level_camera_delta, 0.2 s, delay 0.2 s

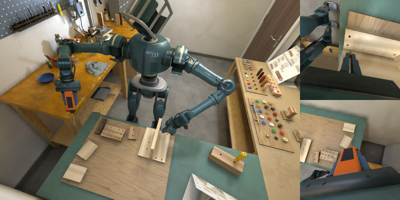R -403 634 535, 1 89 -46, -98 -8 -18, 42. L 143 892 530, -45 88 12, -28 -1 -96, 6. Base. Camera 978, 4 74 67, 100 -5 0

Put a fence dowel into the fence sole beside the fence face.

R500499500500500500490 L497512509500499500494 B500500500
